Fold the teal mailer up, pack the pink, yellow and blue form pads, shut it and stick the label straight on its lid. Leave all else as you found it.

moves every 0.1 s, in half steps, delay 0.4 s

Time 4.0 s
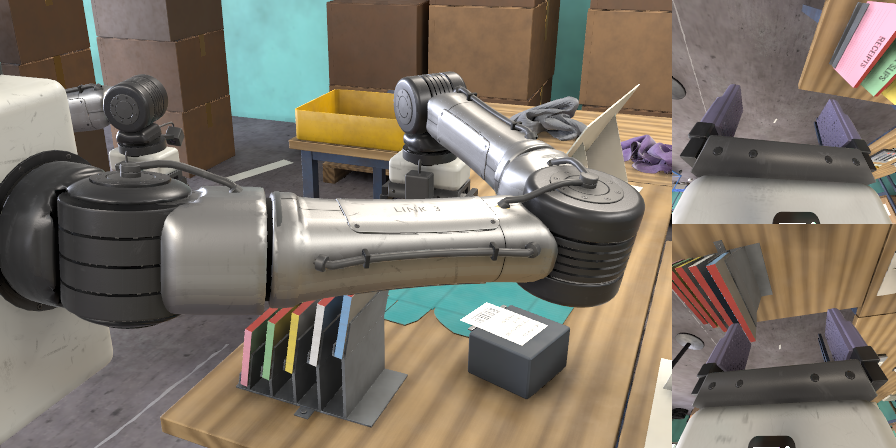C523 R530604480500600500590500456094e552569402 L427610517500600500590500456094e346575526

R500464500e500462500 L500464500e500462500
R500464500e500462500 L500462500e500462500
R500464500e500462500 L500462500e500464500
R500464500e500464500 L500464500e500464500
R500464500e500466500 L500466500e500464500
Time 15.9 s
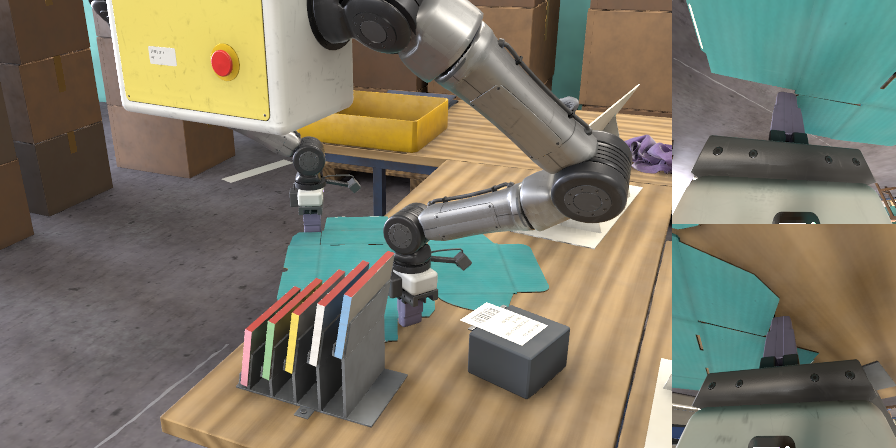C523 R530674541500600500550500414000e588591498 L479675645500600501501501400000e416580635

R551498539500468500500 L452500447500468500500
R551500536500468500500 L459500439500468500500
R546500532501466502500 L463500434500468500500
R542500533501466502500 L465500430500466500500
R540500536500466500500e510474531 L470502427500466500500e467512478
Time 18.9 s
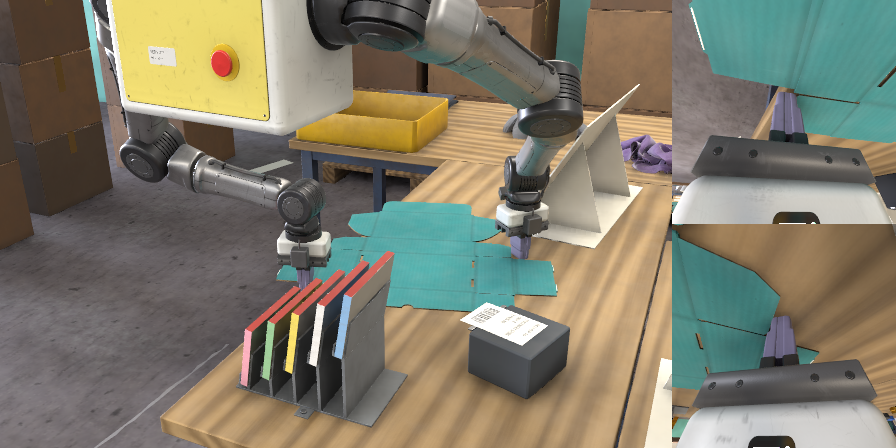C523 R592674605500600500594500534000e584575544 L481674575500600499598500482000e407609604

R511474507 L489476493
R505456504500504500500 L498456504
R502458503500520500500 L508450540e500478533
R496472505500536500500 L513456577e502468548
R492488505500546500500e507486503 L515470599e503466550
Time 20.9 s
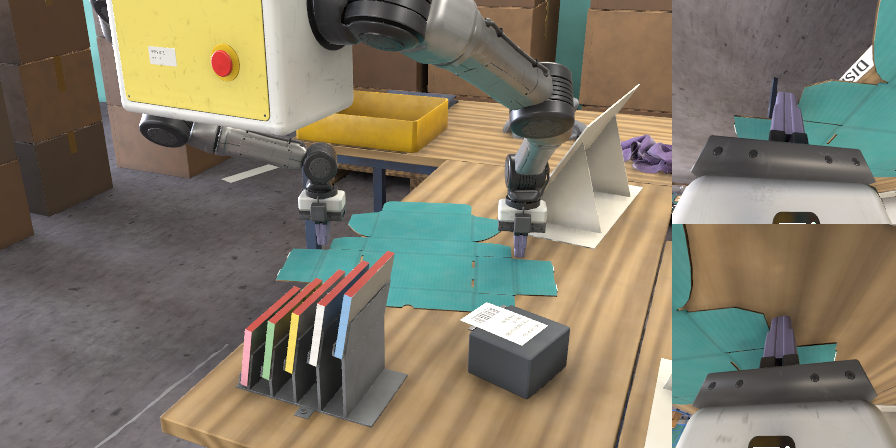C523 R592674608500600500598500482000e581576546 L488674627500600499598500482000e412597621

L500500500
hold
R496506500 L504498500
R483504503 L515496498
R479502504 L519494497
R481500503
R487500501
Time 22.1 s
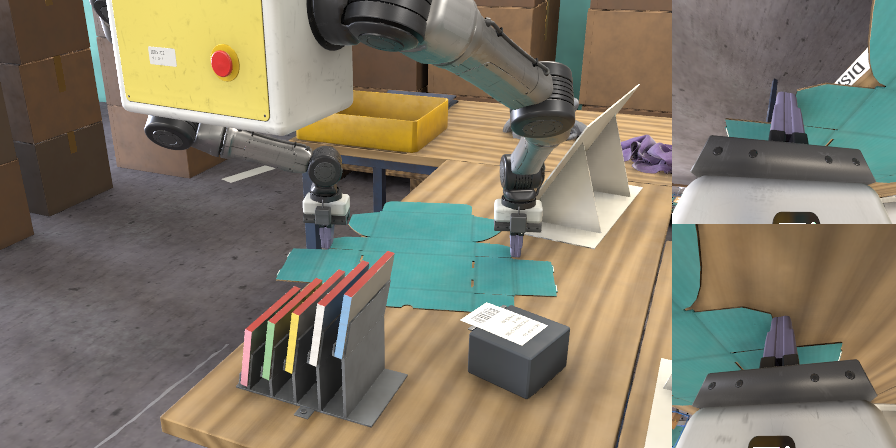C523 R590674608501600500598499482000e581576546 L490675626499600500598501482000e415598620

R483470503 L513468499e502490511
R482466505 L517468497e505492508
R479468504 L521468496
R474470504 L525468494
L517482497
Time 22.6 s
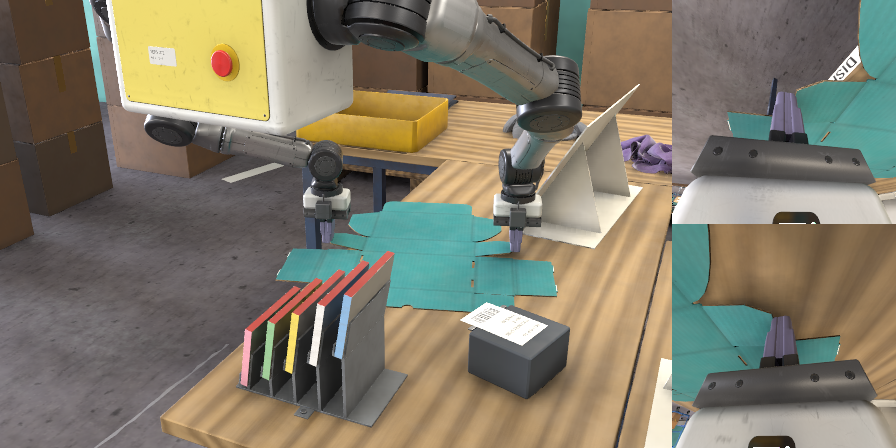C523 R590670608501600500598499482000e584573545 L491671626499600500598501482000e415597622

R500508500 L497508499499500498500
R516530495 L478530502
R525540494 L469540503
R520538494 L476538503
R509530499 L491532501
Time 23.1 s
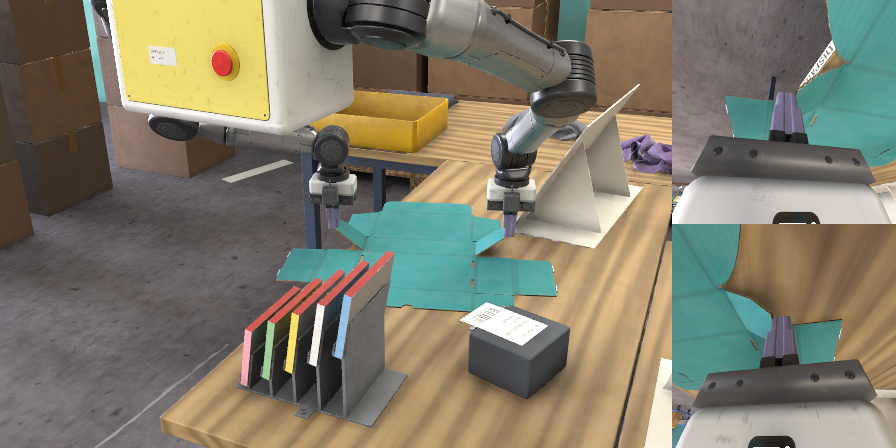C523 R587663609501600500598499482000e588567544 L495663626499600500598501482000e416595624

R496514500 L507514500
R488492503e505488504 L513492499
R482472505e517472501 L521472499
R474458507e523464499 L528458496
R459454507 L542454492
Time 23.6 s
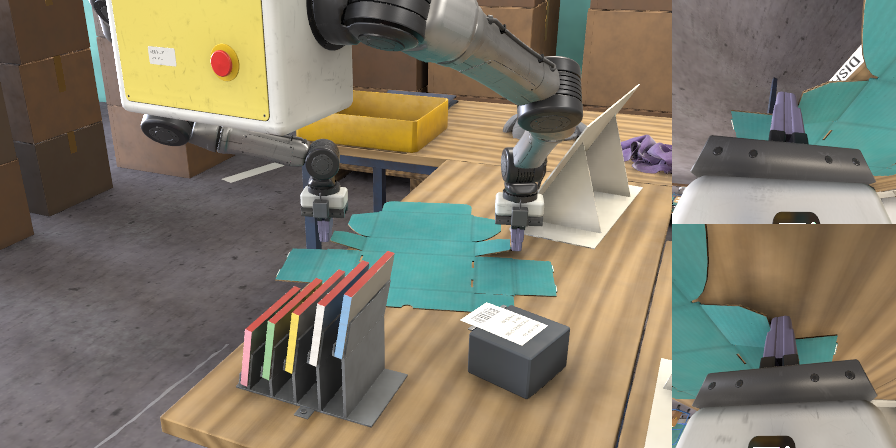C523 R591671608500600500598500482000e583574545 L490671626499600500598501482000e413597621

R449458509 L552458489
R440468510 L561466488
R433482509 L565480487
R435490510 L561488488e560496498
R441498511 L559498489
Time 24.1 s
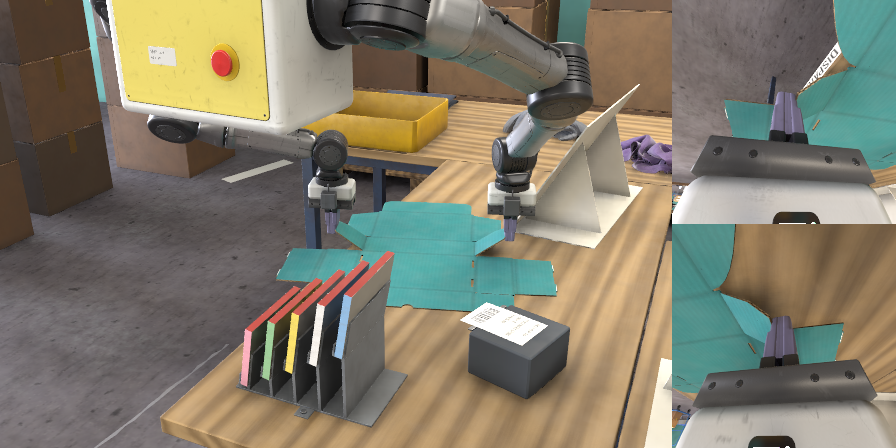C523 R586664609501600500598499482000e588567545 L495664626499600500598501482000e417596623

R445510511 L553510490
R450524508 L549522491
R457534506 L540534492
R467540504 L533540493
R476542503e470524516 L523542495
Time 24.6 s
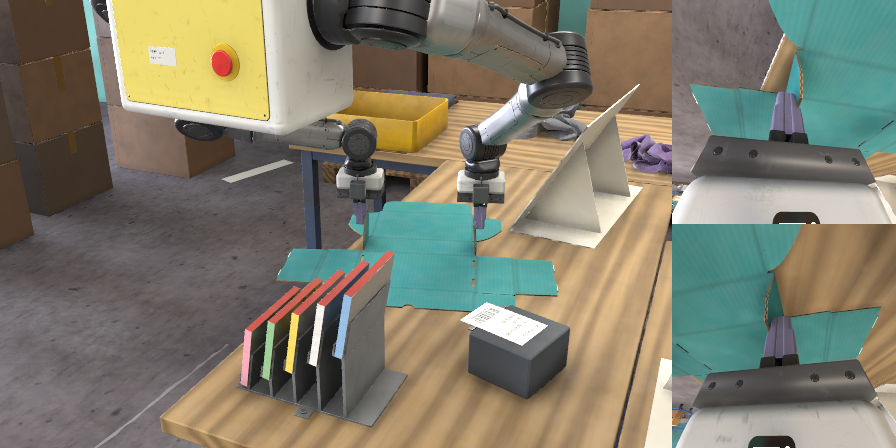C523 R570659612500600500598500482000e586565548 L511659623499600500598501482000e431595622

R485538502 L515538498
R491528501 L508528497
hold
hold
L501500502
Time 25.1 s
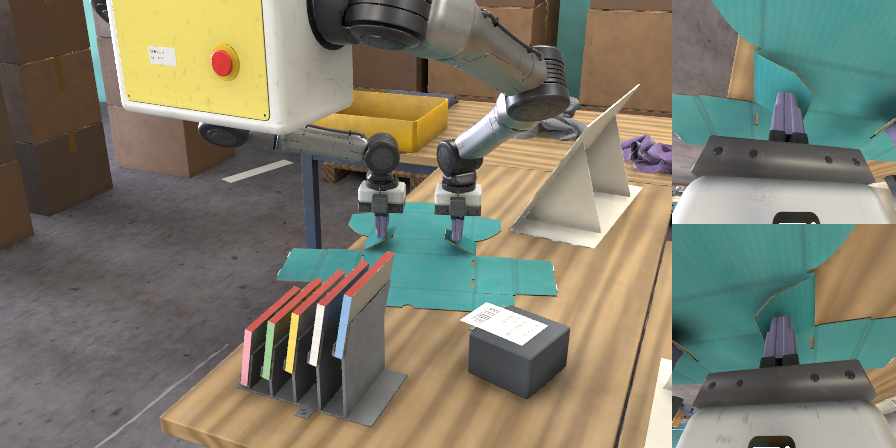C523 R560668614500600500598500482000e579571552 L521668621499600500598501482000e443598616

hold
hold
R507480500 L494480502
R515458498 L485462502
R529448498 L475454506
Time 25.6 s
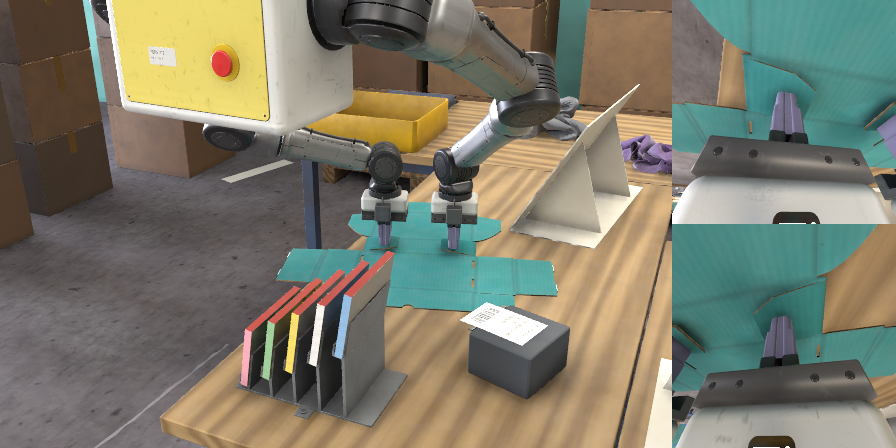C523 R558671614500600500598500482000e577573553 L522671621499600500598501482000e445598615

R538448493 L467454504e457486529
R540442477 L459450495
R538440462 L455448481
R533460436e555458449 L450460458
R529488415 L447476442
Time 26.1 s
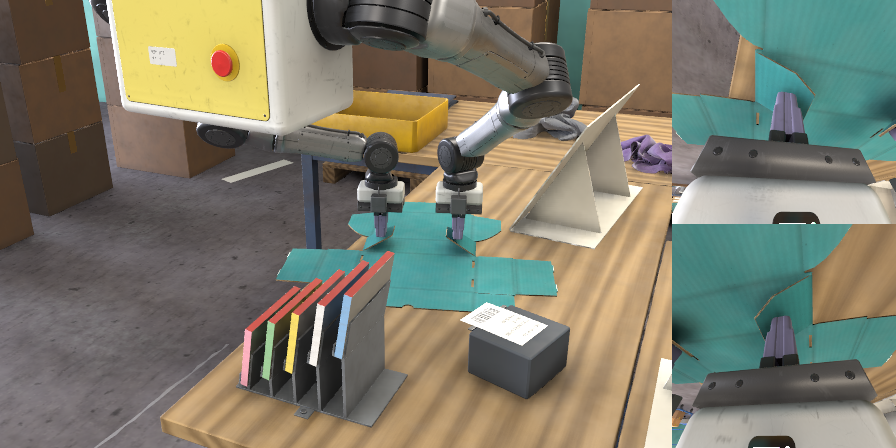C523 R562664614500600500598500482000e582569551 L519665621500600500598500482000e441597618

R526508406 L443496429
R526516406 L444510422
R524524411 L445520424
R523532412 L446526425e460520478
R521538413e519504443 L449534426e463520476
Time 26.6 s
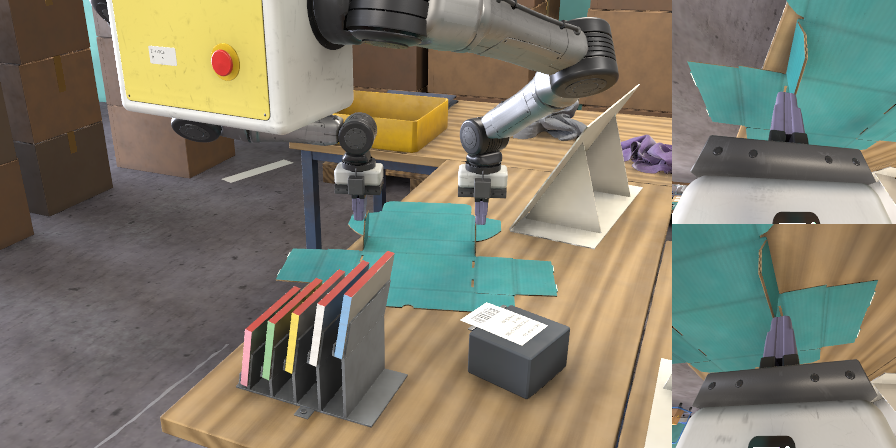C523 R571653601500600500598500482000e595558539 L507654614500600500598500482000e426596622

R523540412 L449538426e465522470
R524538414 L450540425e464524466
R522538415 L451540427e466522465
R519540424 L453540430
R515540441 L457540440
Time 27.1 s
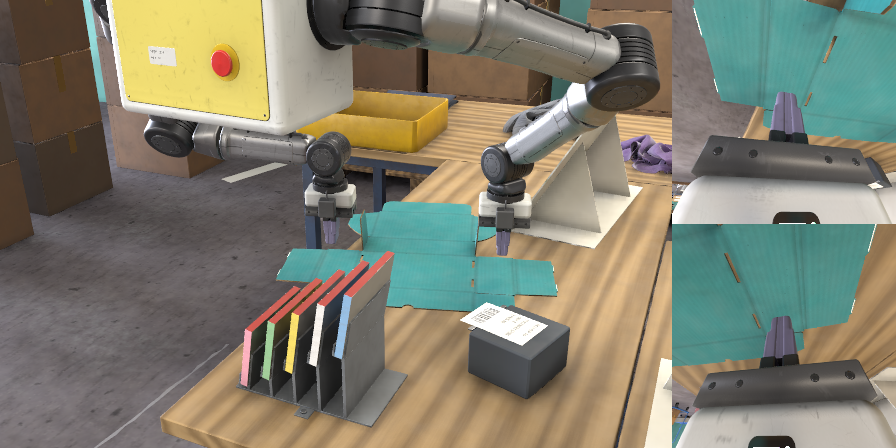C523 R577660577500600500598500482000e603559522 L492659594500600500598500482000e415602616

R509540466 L472538463
R504534488 L489534486
R499520503 L500520500
R499506503
hold
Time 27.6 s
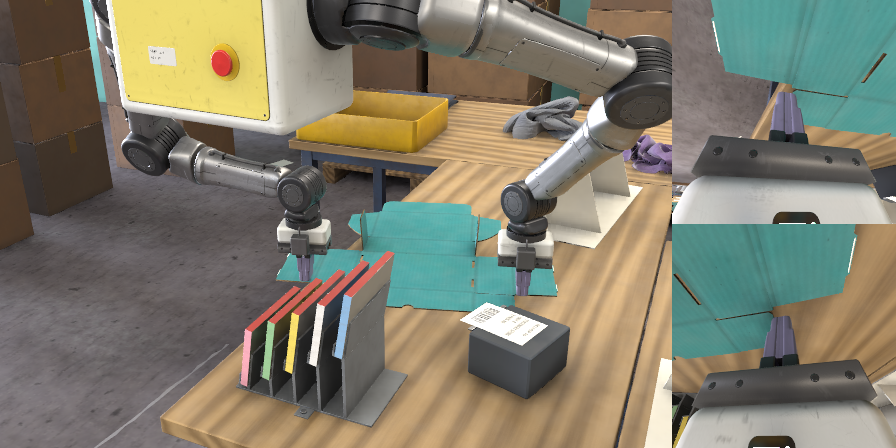C523 R583670556500600500598500482000e605562508 L480670575499600500598501482000e406608607

L498500501
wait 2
R486504504 L509502499
R477502505 L517502497
R475500506 L519502497
hold
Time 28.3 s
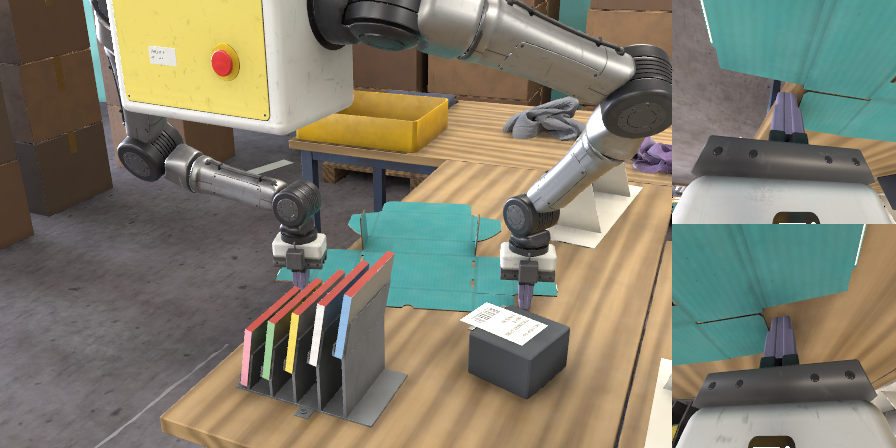C523 R583674555500600500598500482000e604564508 L479674573500600500598500482000e405609604

L508500497
R492496503 L508498497
R492490503 L508492497
R491482501 L509482499
R489476502 L512474500e506494510
R486470504 L515470498e509494511
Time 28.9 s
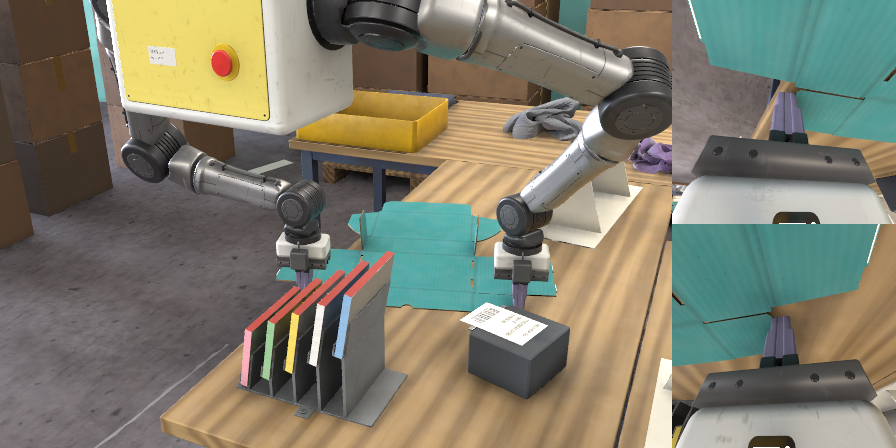C523 R581674555501600500598499482000e604565509 L480674573498600500598502482000e408610604

R484468505 L518468498e511496510
R480468506 L519466497
R475470506 L524468497
R474474504 L524474497
R489496502 L509494499
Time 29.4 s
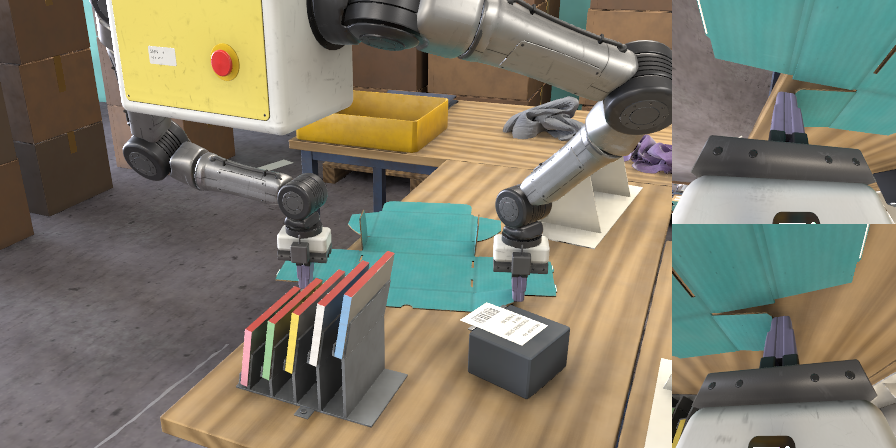C523 R580669555501600500598499482000e605562507 L481670573498600500598502482000e408609605

R509520499e497506507 L489518502
R521536496e495512510 L477536505
R524540497 L474540504
R515534498 L483536503
R502524499 L497524499
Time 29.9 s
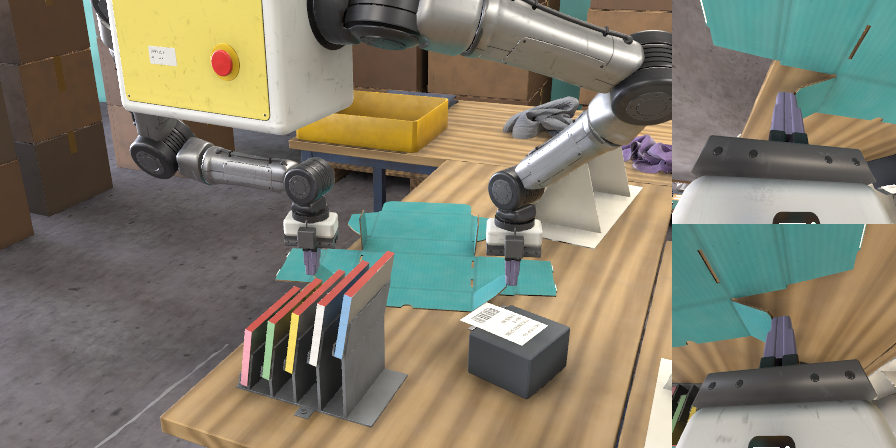C523 R577663556501600500598499482000e606559506 L484663572499600500598501482000e411608606

R491502501 L511502498
R485482502 L518482498
R477464505 L526464496
R467456507 L535454495e531498509
R454456510 L547454492e545500507
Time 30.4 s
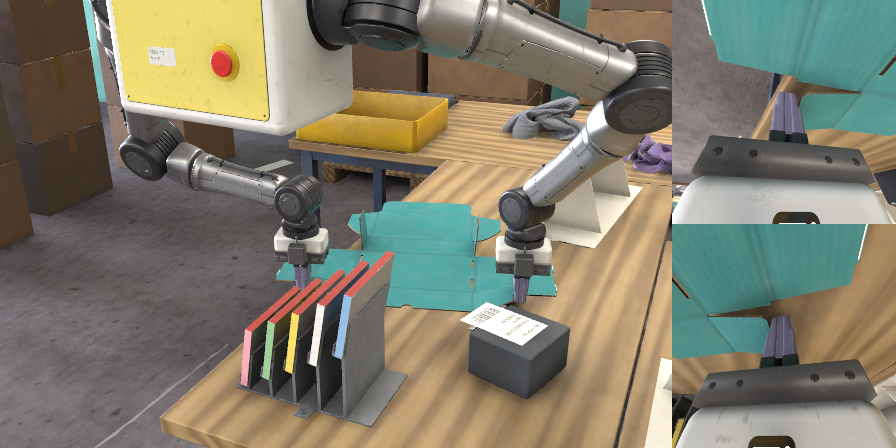C523 R581672555500600500598500482000e605563508 L480672573499600500598501482000e407609605

R445464511 L557462490
R436474512 L565476490
R435484510e492508529 L562486489
R438494511 L560494490
R444504512 L557502490
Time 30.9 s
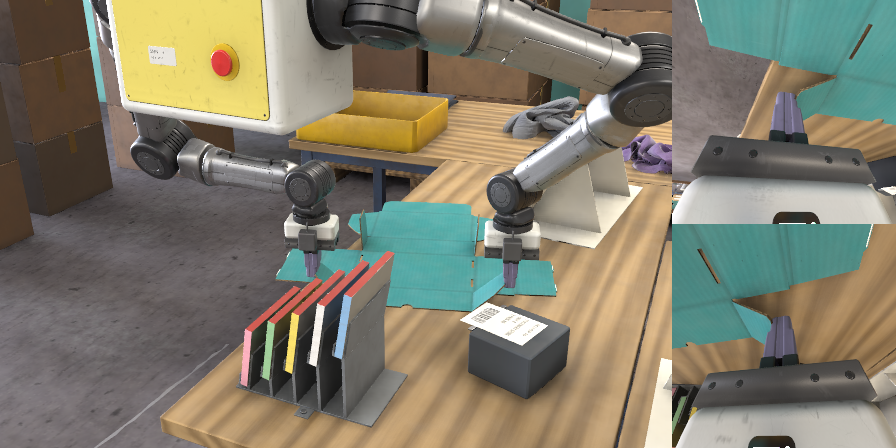C523 R575663556501600500598499482000e606559507 L486663572499600500598501482000e413609606

R449518509 L550516490
R452528507 L546528490
R462536507 L536538494
R470542505 L529542493e526502486
R481540503 L518540495
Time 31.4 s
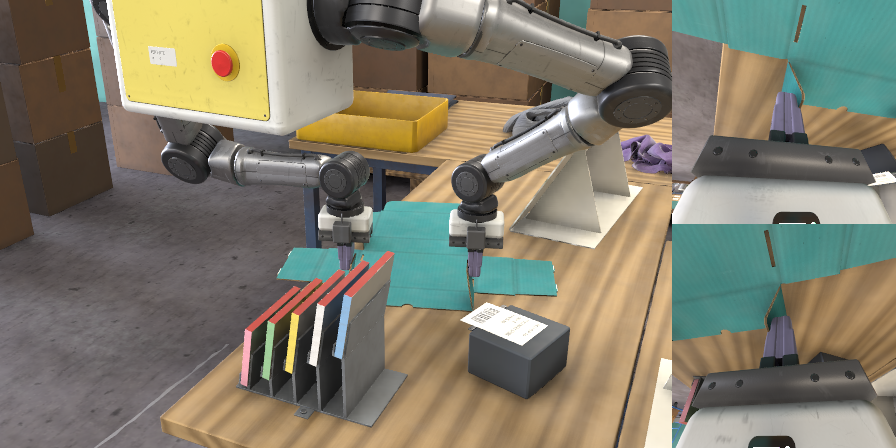C523 R559659559500600500598500482000e604563513 L502660569499600500598501482000e428611603

R487534501 L513532499
R496520500 L506520498
hold
hold
R500500500
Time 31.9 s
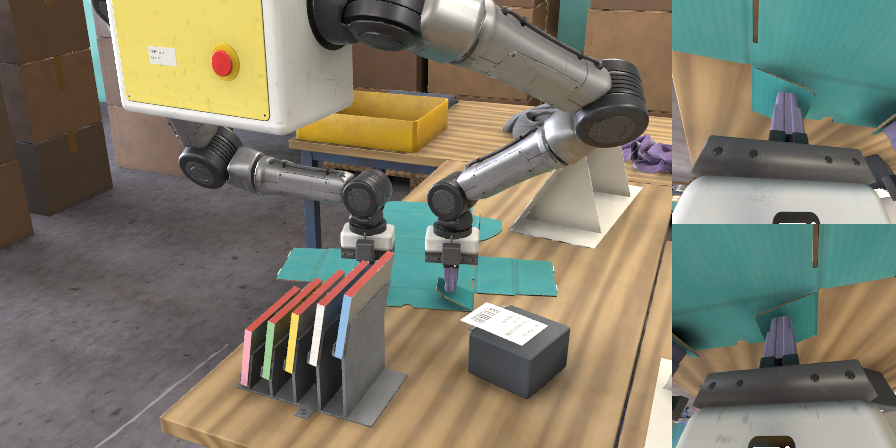C523 R549668561500600500598500482000e598572519 L512669568499600500598501482000e437612598

R502498499 L498498501
R506480498 L492480503
R515460498e519468493 L483460503
R528450496 L473450505
R539448494 L462448507
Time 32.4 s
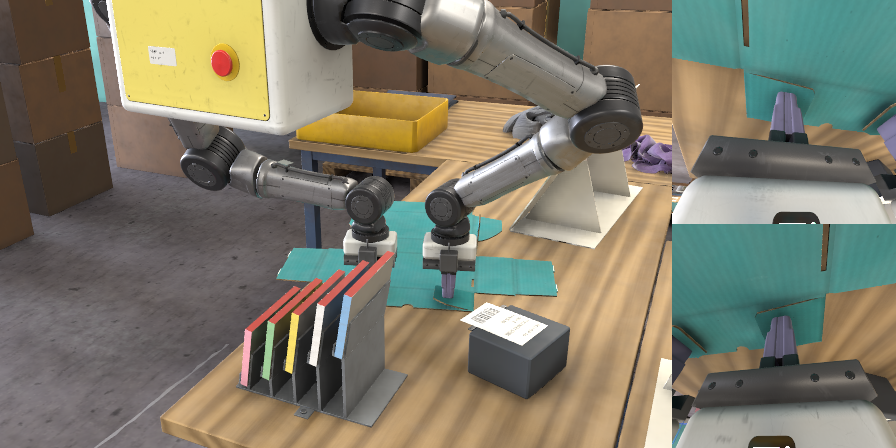C523 R549671561500600500598500482000e597573520 L512671567499600500598501482000e437612597

R549442495 L452442514
R560440502 L445440521e451484538
R578464512 L432464538e435480543
R591494521 L422494552e417478541
R592518529 L418520561e411476535
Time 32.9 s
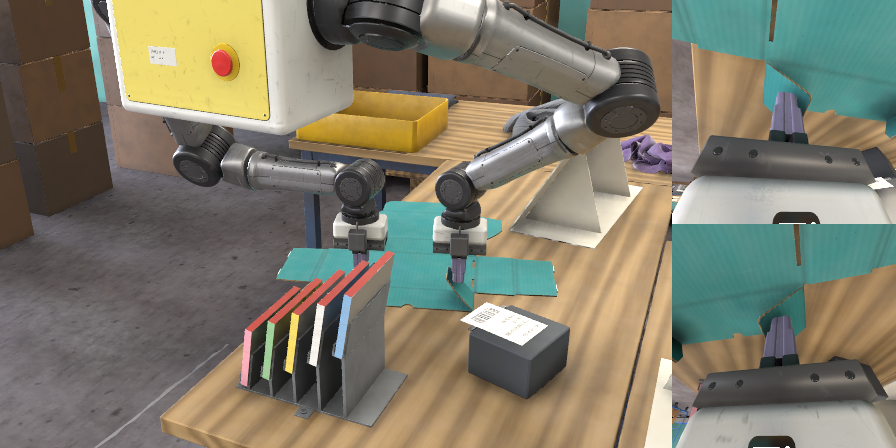C523 R554661560500600500598500482000e602565516 L507661569500600500598500482000e432611601

R591532535 L425532564e416472527
R590538538 L431538567e421470524
R588540539 L431540567e426468521
R587540540 L431542567e431468518
R586540538 L433542566e435468513
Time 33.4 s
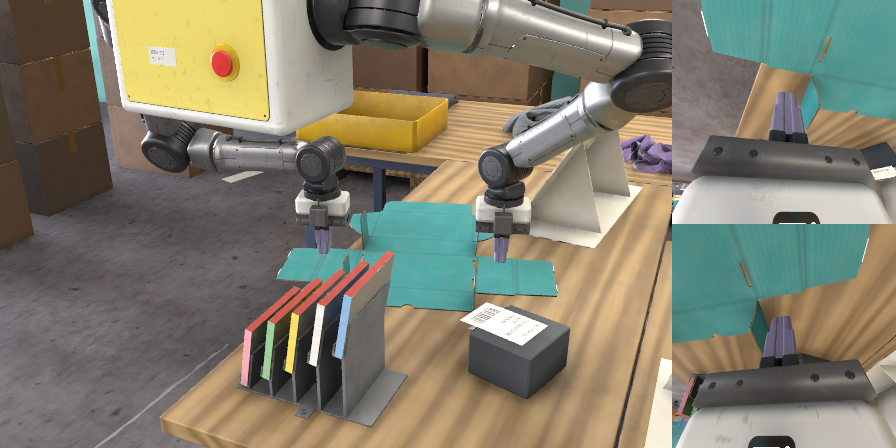C523 R575655563500600500598500482000e607556510 L488655579500600500598500482000e413606611

R578542534 L439542560e444472509
R566542529 L448542549e458480505
R537542517 L469540529e480494498
R513536506 L488536510e498504494
R502522499 L499522498
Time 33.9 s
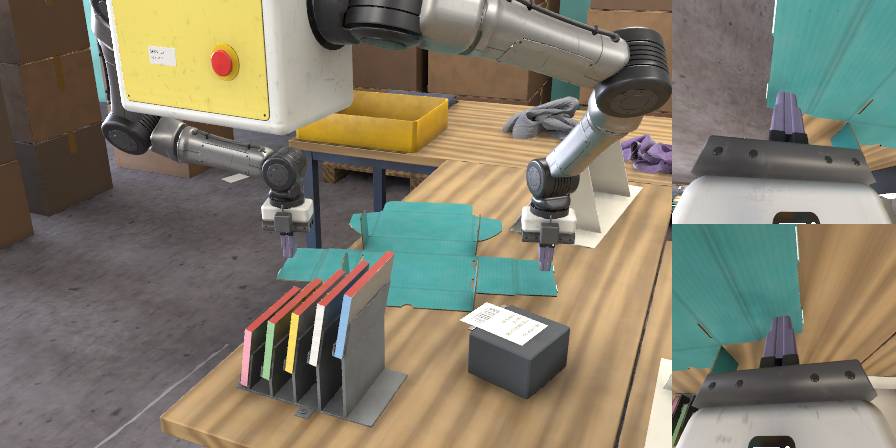C523 R598665574500600500598500482000e604560517 L470666597499600500598501482000e394598616

L502508499
hold
L500500500
R497506499 L502500499
R488504500 L514498500
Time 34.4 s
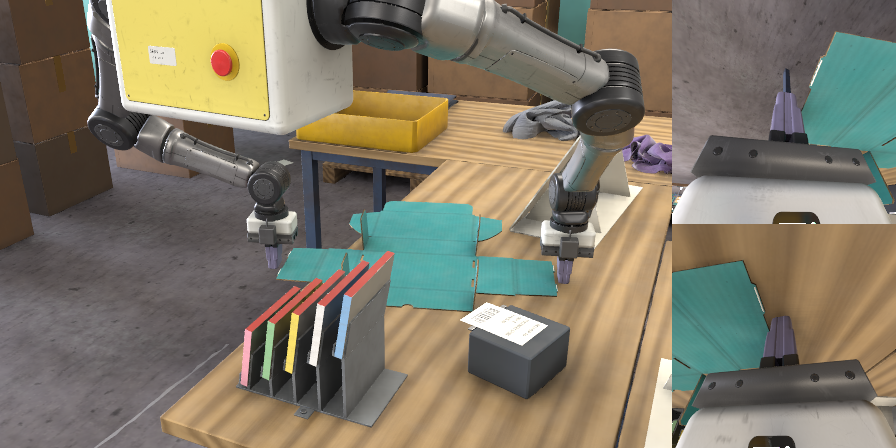C523 R607674578500600500598500482000e599568523 L463675604500600500598500482000e389596615

R478502502 L526494500
R476500503 L522494501500502500500
L506496501
R489498502
L506494498
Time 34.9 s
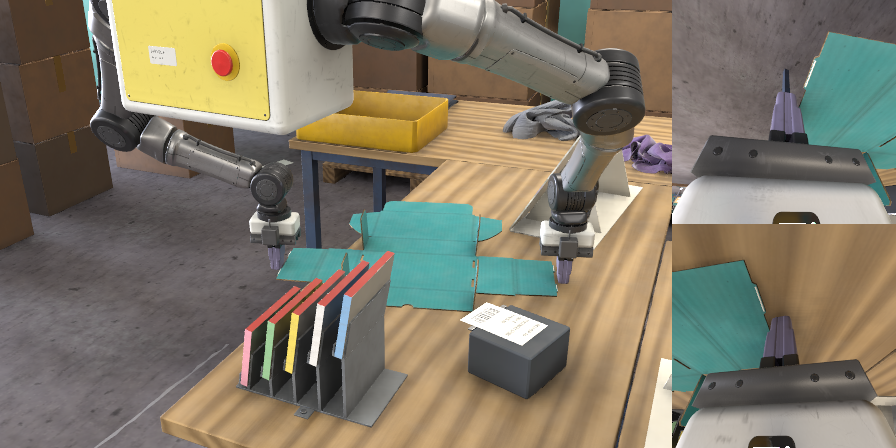C523 R607674578500600500598500482000e599568523 L465675604500600500598500482000e390596615

R491492501500500500500 L506490498500500500500
R489488502499500498500 L509486499501500502500
R489478502498500489500 L511478498501500509500
R487470501497500483500 L513468499503500517500
R482464505495500477500 L518464495505500523500
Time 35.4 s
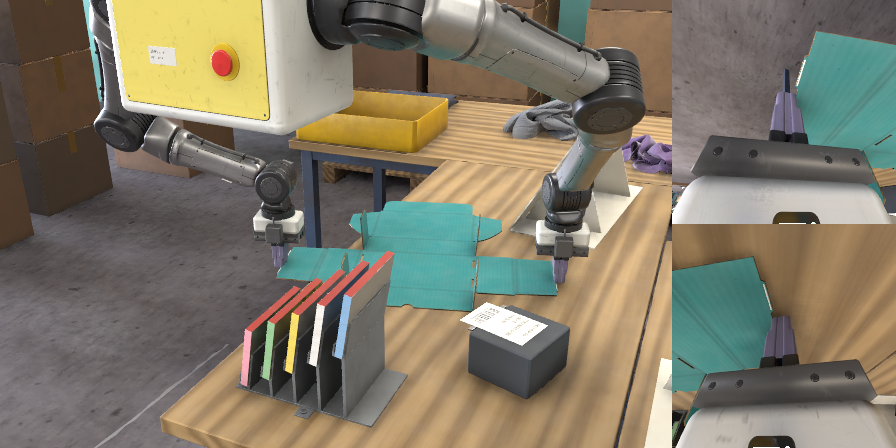C523 R605674578501600500598499482000e599567523 L466674604498600500598502481000e392597616

R477464505494500475500e505470518 L521462496504500526500
R471466507495500477500e502472522 L526464496503500524500
R468466506496500479500 L530464495504500521500
R464470506497498481500e499490510 L533468493505500518500
R465476505499498487500e498504501 L532476494504500514500
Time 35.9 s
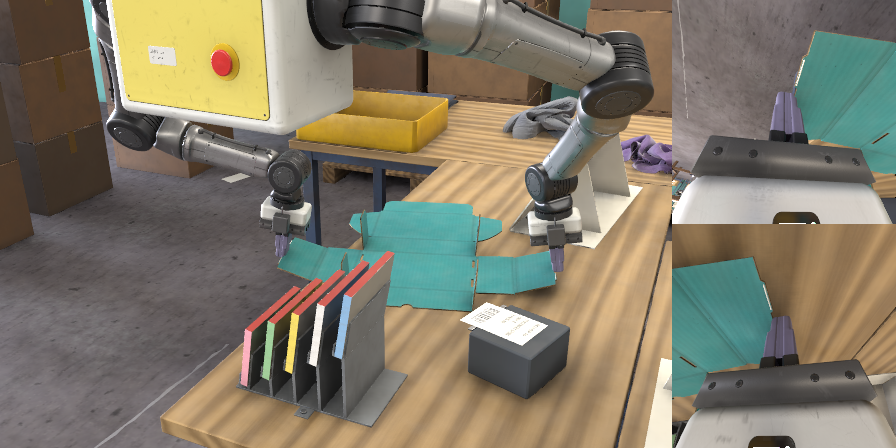C523 R604667578517599497597483482000e601562524 L468667604483598503597517482000e398597618

R487500501500500504500e500514486 L506500498500500496500
R514522496503500524500e506512475 L481520503495500477500
R526536493505500535500 L464536506494500468500
R527540495508500535500 L467542504495500465500
R523548495510500534500 L474548504495500465500e430484490
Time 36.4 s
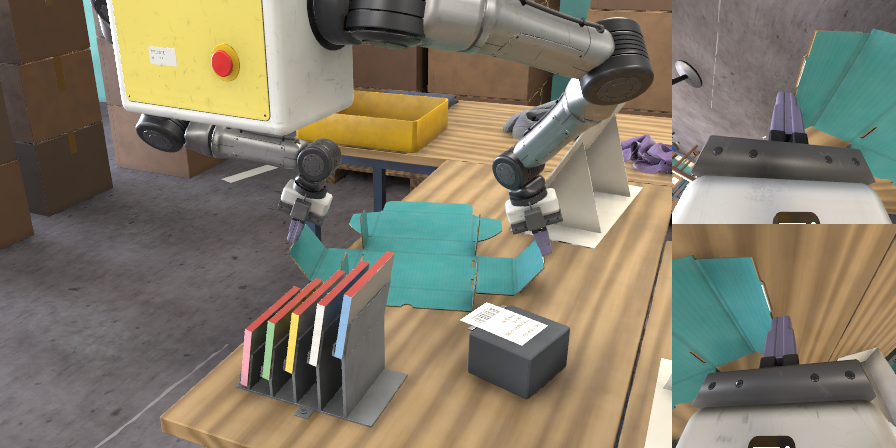C523 R598659579534594494592465483000e601558528 L474659603466594506592535483000e411599619

R517548497508500531500 L481548503494500468500
R502522499505500518500 L497522502494500480500
R488490503 L512490497
R482468505 L527468497
R475458506 L530458495
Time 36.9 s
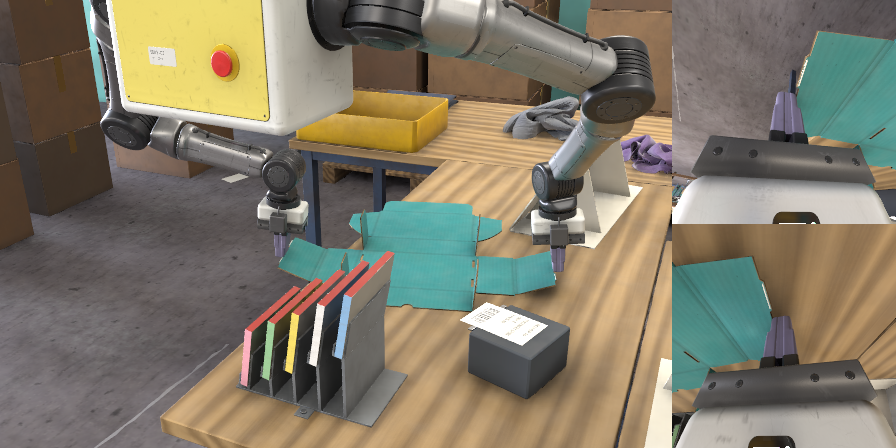C523 R605669578506600499598494481000e601563522 L466669604494600501598506481000e395597618

R462442507 L536440494
R451426509e521450492 L547426492
R438420511 L562420489
R424424515 L576422485e571502519
R411436516 L588434482e590506514
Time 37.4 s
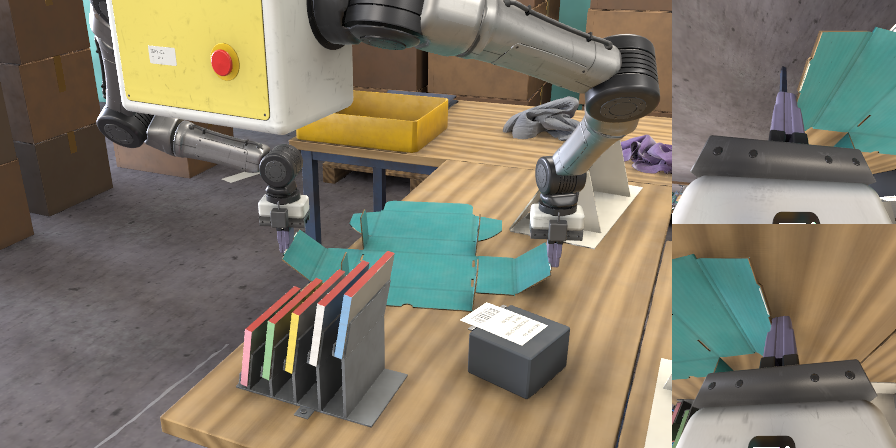C523 R601664579501600500598499481000e602562520 L470664603500600500598500481000e393595618

R403450519 L597450481e600510505
R399468519 L601468481e606512495
R394484520 L604484481e607510487
R392506521 L604502481e605510479
R402518517 L595516482e593508475
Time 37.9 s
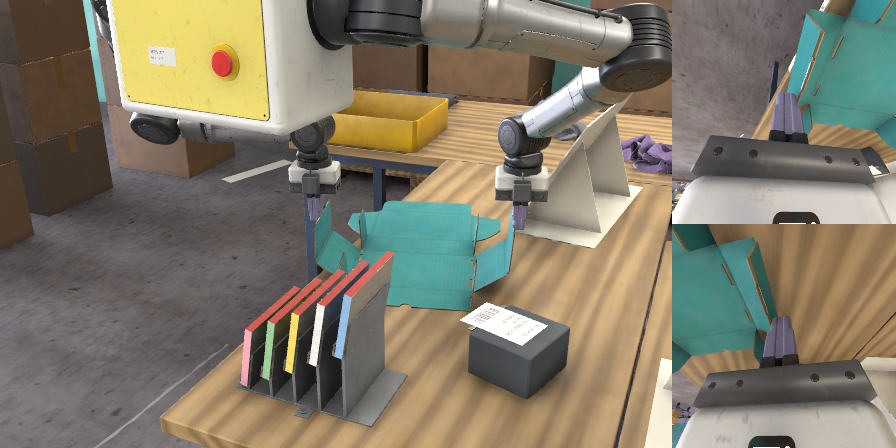C523 R582645582501600501598499481000e606551520 L489645600500600500598500481000e408596622

R438516511 L556514488
R484506501 L512504497
R540494492 L459492507
R580486485 L420486515
R601492481 L399492519
